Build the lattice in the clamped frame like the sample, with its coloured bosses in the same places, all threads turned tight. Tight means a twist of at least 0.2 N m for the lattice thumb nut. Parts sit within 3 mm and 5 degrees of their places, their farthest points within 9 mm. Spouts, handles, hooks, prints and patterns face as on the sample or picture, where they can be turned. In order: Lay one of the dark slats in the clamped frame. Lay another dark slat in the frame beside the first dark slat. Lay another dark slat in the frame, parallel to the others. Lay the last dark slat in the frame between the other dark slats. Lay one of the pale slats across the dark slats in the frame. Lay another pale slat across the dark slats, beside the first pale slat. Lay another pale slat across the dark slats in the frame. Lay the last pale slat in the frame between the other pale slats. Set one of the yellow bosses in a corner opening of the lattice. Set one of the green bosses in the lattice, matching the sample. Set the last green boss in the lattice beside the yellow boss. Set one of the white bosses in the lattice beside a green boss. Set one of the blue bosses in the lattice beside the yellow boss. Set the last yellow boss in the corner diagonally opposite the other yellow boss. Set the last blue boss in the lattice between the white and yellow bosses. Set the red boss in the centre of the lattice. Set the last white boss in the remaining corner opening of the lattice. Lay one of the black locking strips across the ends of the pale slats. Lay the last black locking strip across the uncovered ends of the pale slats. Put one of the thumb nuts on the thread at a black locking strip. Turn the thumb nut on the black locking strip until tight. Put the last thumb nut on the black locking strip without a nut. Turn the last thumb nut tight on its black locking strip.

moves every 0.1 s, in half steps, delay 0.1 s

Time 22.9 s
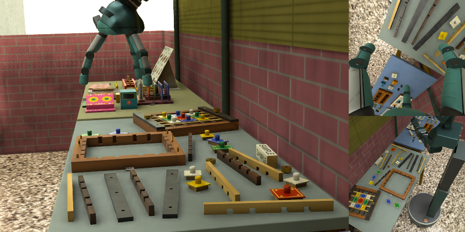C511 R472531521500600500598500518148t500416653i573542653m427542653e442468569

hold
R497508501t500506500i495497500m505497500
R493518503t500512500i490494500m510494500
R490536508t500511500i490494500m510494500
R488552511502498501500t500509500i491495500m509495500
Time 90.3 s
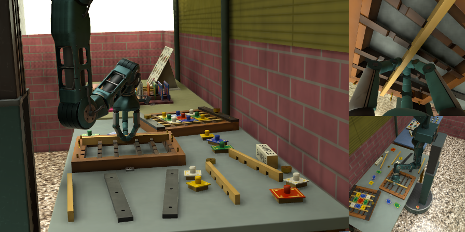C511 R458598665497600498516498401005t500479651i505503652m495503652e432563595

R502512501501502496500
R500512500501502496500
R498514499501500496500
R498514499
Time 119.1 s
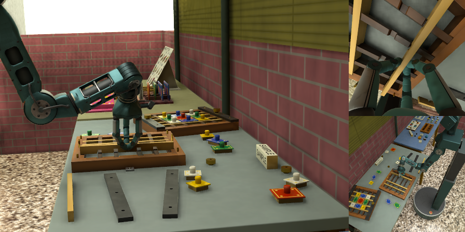C511 R462597634494600504514505401005t500479651i505503652m495503652e406558596

R503510499501500496500
R502510501502500494500
R500510500
R498512499501500496500
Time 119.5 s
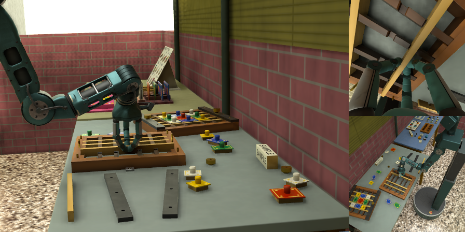C511 R462599634498600505514506401005t500479651i505503652m495503652e404559595

R497514501
R497516501
R497514501500500500500
R496514499
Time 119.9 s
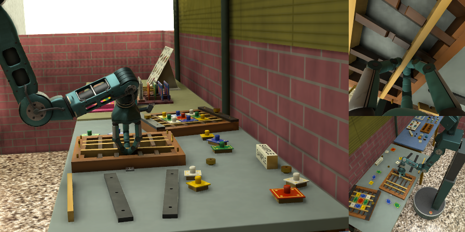C511 R462601634499600506514506401005t500479651i505503652m495503652e403559595

R497516498
R498518499
R497520501
R500512500
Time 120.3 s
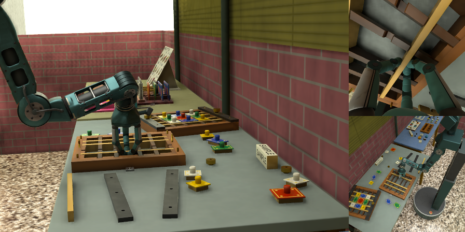C511 R462603634499600506514506401005t500479651i505503652m495503652e402559595

R498514499
R498518499
R498520499
hold
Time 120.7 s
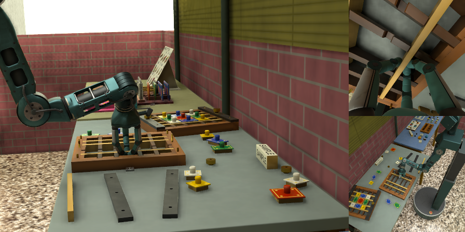C511 R462604633500600506514506401005t500479651i505503651m495503652e402559595

hold
R498508499
R498502499t500517493i479488485m521488484
R498500499t500506498i492496496m508496496
Rt500499500i501500500m499500500
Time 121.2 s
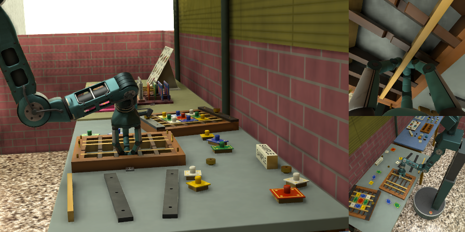C511 R462604633499600506514506401006t500479652i505503652m495503652e402559595

hold
Rt500499499i501501499m499501499
Rt500499499i501501499m498501499
Rt500495500i505503500m493504500
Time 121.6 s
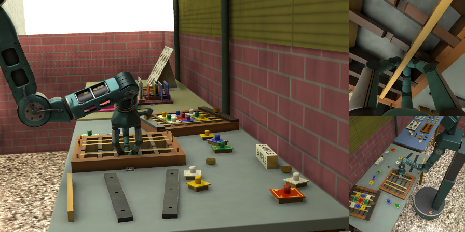C511 R462604633499600506514506401010t500476652i508505652m494503652e402559595

R497502501t500493500i511506500m485508500
Rt500494501i513508501m481511501
Rt500499501i516509502m479512503
R497500501t500503500i518511504m476514505
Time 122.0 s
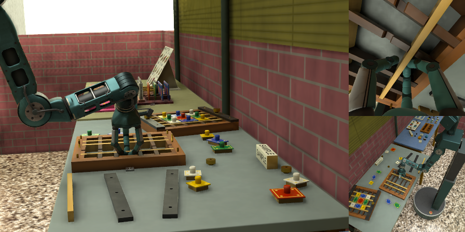C511 R462603633500600505514506401017t500470652i509505649m492505647e402559595

R497494501t500504500i517510504m478513506
R496482499t500504500i515509504m480512506
R493468493500504500500t500504500i513507504m482510506
R489460481500510500500t500501500i505503501m490506503
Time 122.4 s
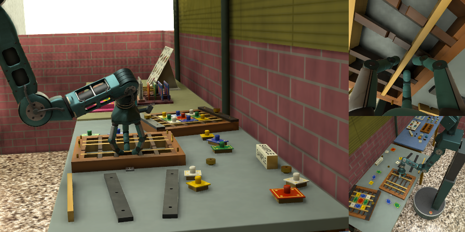C511 R462600634500600505514505401037t500474652i524514652m477513651e402559595

R483464465500518500500t500503499i493496498m505497499
R482478452500526500500t500505497i485491495m516491495
R479492441500532500500t500498500i498499499m503499499
R478500435497536501500i501501501m501499501
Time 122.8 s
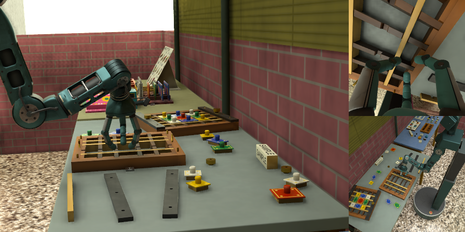C511 R458593625501600505498505400029t500478651i519511650m479512651e396561591

R474504435497536501500
R472504433497534501500t500498501
R473502432497534501500
R474502430499536502500
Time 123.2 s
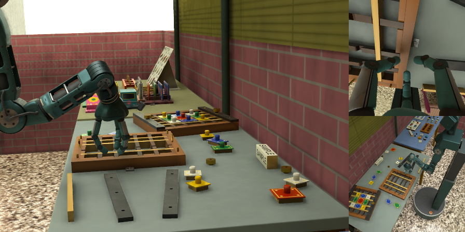C511 R452594610501600504472504404037t500474652i523513652m477513653e384562588

R475502433497536501500
R474502435497536501500
R475502433497536501500
R473502432496534502500
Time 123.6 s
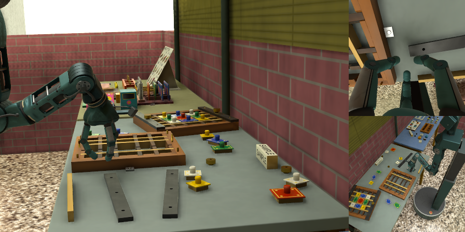C511 R447594595502600503446503416037t500473652i523513652m477513653e375563589

R473502432499534502500
R475502433499536502500
R475502433497536501500
R474502435496534502500
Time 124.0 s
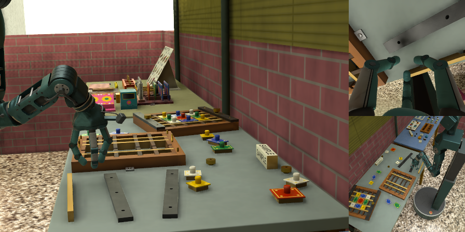C511 R441595580501600502426502433037t500473652i523513652m477513653e371562592

R475504433496534502500
R476504431498536503500
R475504433499536502500
R476504436499536502500
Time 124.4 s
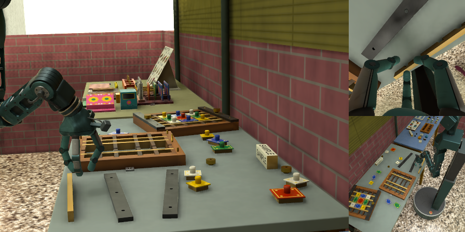C511 R435595565500600501410501456037t500473652i523513652m477513653e371562595

R478504442499532502500
R483504450498526503500
R486508464498518503500
R491510477499510502500
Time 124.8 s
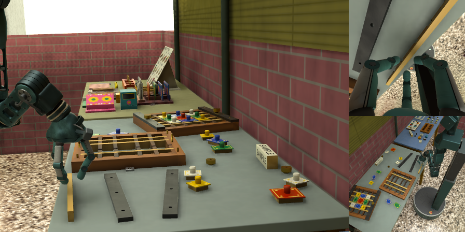C511 R431596553499600501403499477037t500473652i523513652m477513653e373562595

R495506489498504499500
R499502497498502499500
R500500500
hold
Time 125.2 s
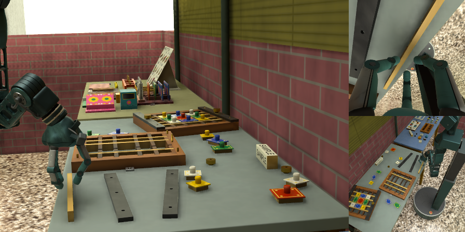C511 R430598551499600500402499480037t500473652i523513652m477513653e373562595

hold
R503506502
R504512505501500498500t500502500i499499500m501499500
R502514504t500503499i496498499m504497499
R499516502t500502500i499499500m502499500
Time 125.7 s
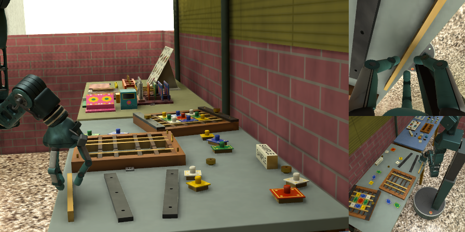C511 R431599552500600501402500480035t500474652i523513652m478513652e373562596

R499516502t500503499i497498499m503498499
R500516500t500508497i490494496m510494496
R501516498t500504500i497498500m504498500
R500512500i498499501
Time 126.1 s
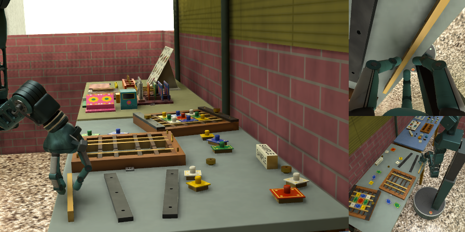C511 R431603552500600501402500480021t500480650i516509650m484509650e372562597

R500508500t500495502i500500502m500500502
R500506500i498499501m502499501
R500504500i497498501m503498501
R500502500i497498500m504498500
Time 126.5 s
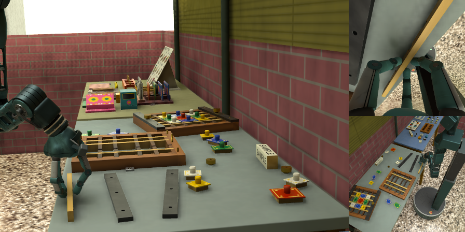C511 R431605552500600501402500480023t500477652i515509652m485509652e372562597

Ri496498500m505497500
Ri495497500m505497500
Rm505497500
Ri496497500m505497500
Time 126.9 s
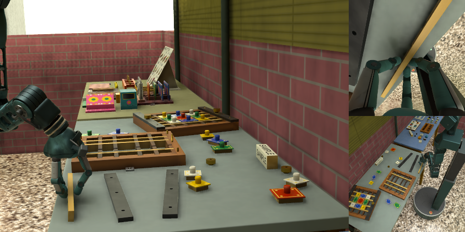C511 R431605552500600501402500480016t500476652i511506653m490506653e372562597

Ri495497500m505497500
Ri495497500m505497499
Rt500502500i497498499m504498498
Rt500511496i487492491m515492490
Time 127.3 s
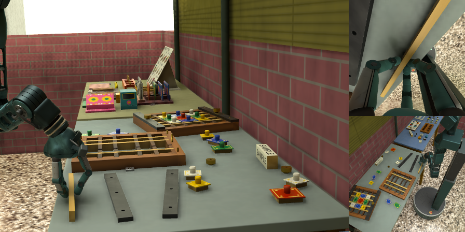C511 R431605552500600501402500480011t500476653i507504654m493504654e372562597

Rt500520491i477487482m524486481
Rt500523488i473484476m528484475
Ri474485477
Rt500522489i473485477m528484476
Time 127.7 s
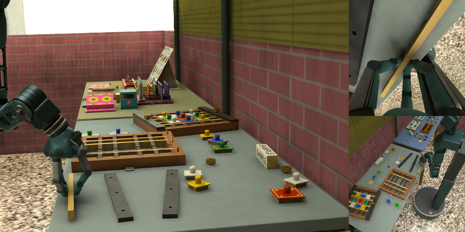C511 R431605552500600501402500480005t500479651i505503652m495503652e372562597

R500494500
R500482500
R501466503500498500500
R502450511500494500500
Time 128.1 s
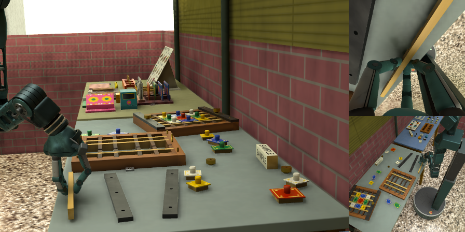C511 R431602552500600501402500480005t500479651i505503651m495503652e372562596

R508446524500490500500
R514454540500482500500
R519466558500474500500
R523482570500468500500
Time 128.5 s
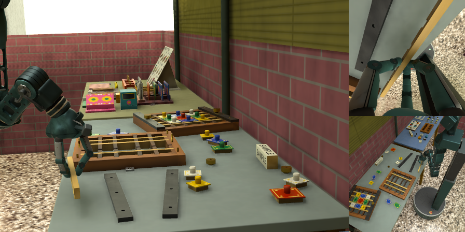C511 R433592559500600500405500470005t500479651i505503651m495503652e372562594

R524492576500464500500
R524496579502462501500
R525498582503464499500
R524500579503464499500
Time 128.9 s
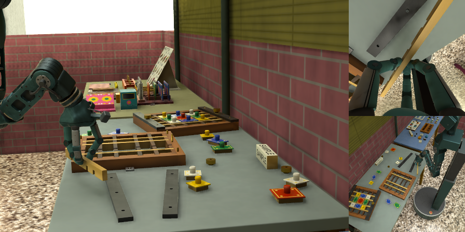C511 R438590575499600499416499445005t500479651i505503651m495503652e371562592

R524498579503464499500
R524498579503464499500
R524500579500464500500
R527500578500464500500
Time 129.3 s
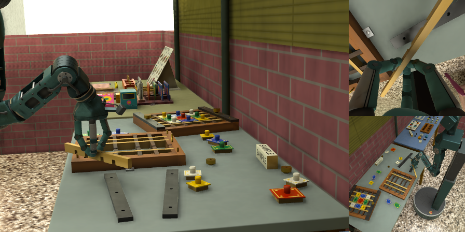C511 R443589593500600500434499424005t500479651i505503651m495503652e375563589

R527498578503464499500
R527498578503464499500
R526498577503464499500
R524496579503464499500
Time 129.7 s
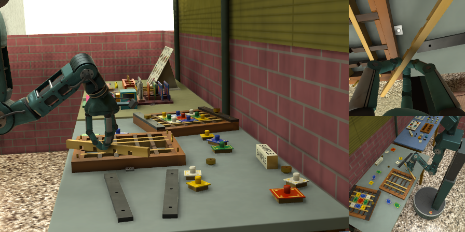C511 R449589610500600499458499409005t500479651i505503651m495503652e385562589

R526496580501464498500
R526498580500464500500
R524500579502464501500
R524500576502464501500
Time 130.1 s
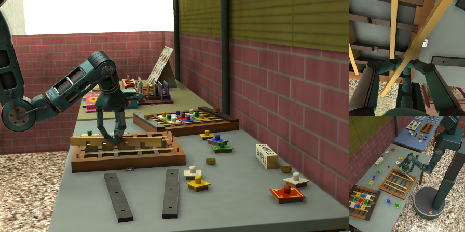C511 R454589628500600499484499401005t500479651i505503651m495503652e397561594

R522500572503466499500
R520504564503470499500
R516510552501476498500
R512516537500484500500
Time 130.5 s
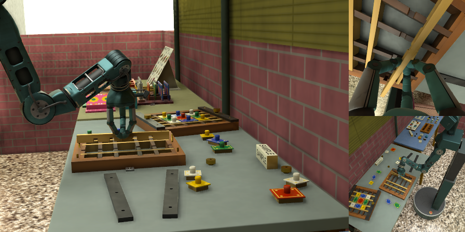C511 R459590643500600500509500400005t500479651i505503651m495503652e406557601

R506518521
R503510507503498499500
hold
hold
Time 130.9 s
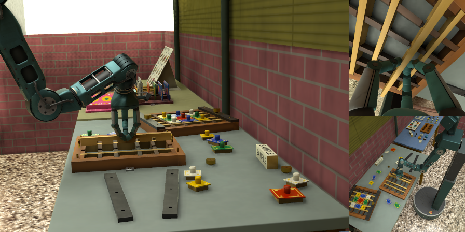C511 R460593647500600500514500401005t500479651i505503651m495503652e407557602

hold
R500500500499500497500
R501504498500500493500
R501506498501500491500
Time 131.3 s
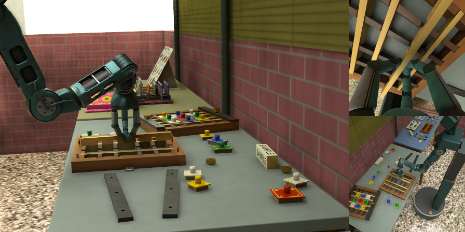C511 R460593647501600500514500401005t500479651i505503651m495503652e406557601

R500506500
R500506500
R500510500
R500512500
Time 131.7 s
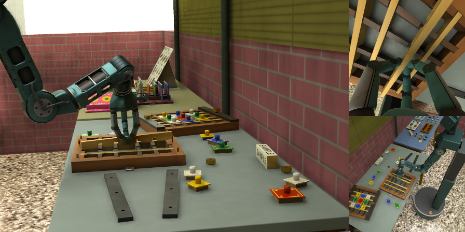C511 R460594646504600501514500401005t500479651i505503651m495503652e404558601

R500510500
R498508499
R494506498
R491508499
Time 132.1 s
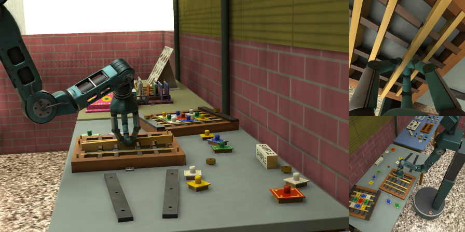C511 R460596646504600501514500401005t500479651i505503651m495503652e403558600

R496508499501500503500
R496510499499500504500
R498510499499500504500
R500510500498500506500
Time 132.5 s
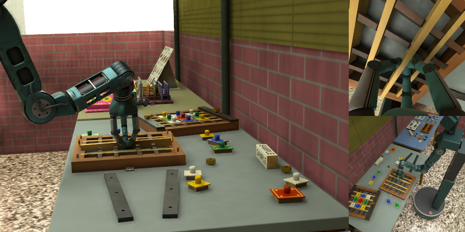C511 R460598646503600501514500401005t500479651i505503651m495503652e404558600

R500510500498500506500
R500510500
R502510501
R502510501
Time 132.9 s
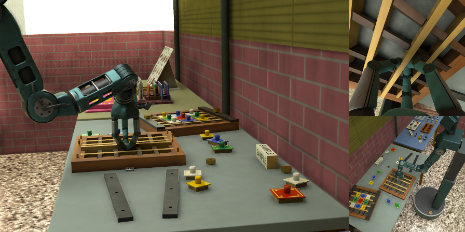C511 R460601646499600500514500401005t500479651i505503651m495503652e405558601

R502510501
R500512500
R500510500
R500508500
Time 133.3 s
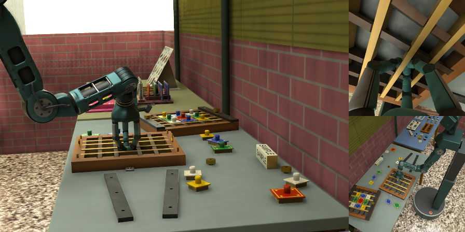C511 R460603646499600500514500401005t500479651i505503651m495503652e405558600

R500512500
R500514500
R500518500499500502500i474485478
R500520500
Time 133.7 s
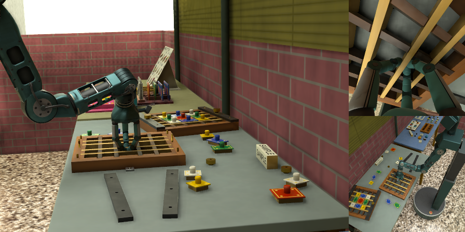C511 R460603646500600501514501401005t500480651i505503651m495503652e405558600

R500520500
hold
hold
R500514500
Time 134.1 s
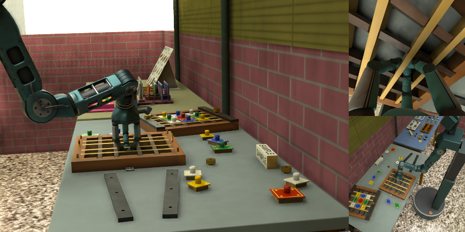C511 R460604646500600501514501401005t500480651i505503651m495503652e405558600

hold
R500510500
R500504500
R500500500t500511495i486492490m515491490
Rt500501500i499500500m501500500
Rt500499500i501500500m499500500
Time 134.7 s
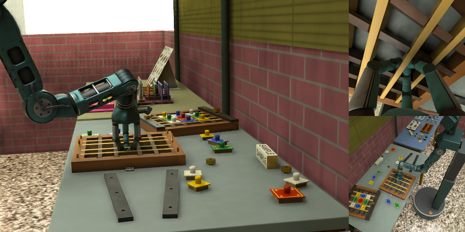C511 R460604646499600500514500401008t500478652i507504652m494504653e405558600

Rt500499500i501500500m499501500
Rt500499499i501501499m499501499
Rt500498499i501501499m498501499
Rt500494500i510506500m490506500
Rt500493501i515509501m484509500
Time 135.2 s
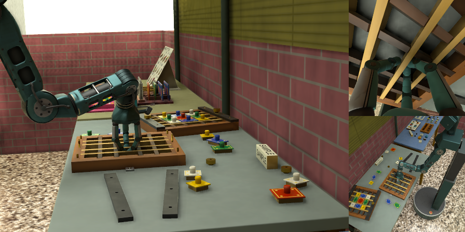C511 R460604646499600500514500401011t500475651i507504651m493504651e405558600

Rt500496501i518510501m481511501
Rt500500501i520512504m479512503
R498500499t500503500i521512504m479512504
R500492500t500504500i518510504m482511504
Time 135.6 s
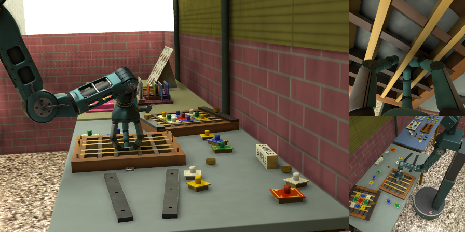C511 R460603647500600500514500401027t500472652i516509649m485509648e405558601

R499478504t500504500i517510505m482510505
R503466509502502501500t500504500m485508505
R506462523502506501500t500504500i503502502m496502503
R513468545500512500500i494497500m509495500
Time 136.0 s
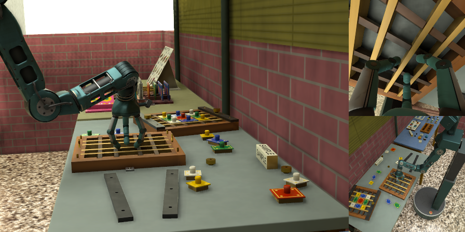C511 R461596649499600500512500401047t500477652i531518653m469518653e407557602

R519480565500516500500i489493499m512493499
R523490580500520500500t500506498i492495497m507496497
R528496588500522500500t500500501i498499500m502499500
R528496591498522499500t500499500i499500500
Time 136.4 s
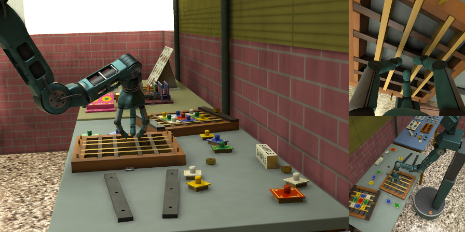C511 R466593666498600500497500400028t500481652i521512651m479512651e414552612

R528496591498522499500t500505498i492495497m509495497
R527498590501522498500t500499500i499499500m501499500
R524500583501520498500t500501499i498499499m503498499
R522500572501518498500t500496502i502501502m497501502
